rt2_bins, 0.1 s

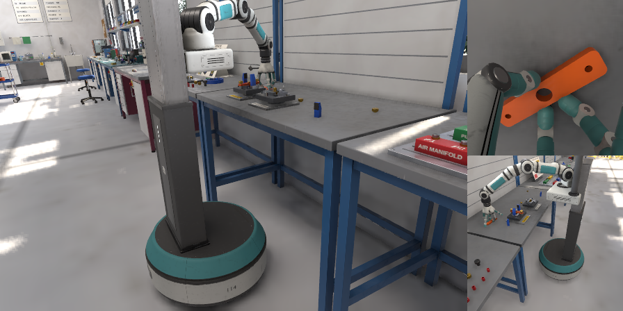R 627 430 835, 0 0 -100, 100 -7 0, 28, tips 0 -22 147, 112 -36 130, 13 18 146, -13 19 147, -112 -36 130. Base. Camera -394 -1323 1150, 37 86 -35, 91 -42 -6

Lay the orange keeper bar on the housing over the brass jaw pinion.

0 128 128 129 128 128 128 235 128 129 127 127 128 129 128 127 128 128 128 128 129 128 129 128 128 128
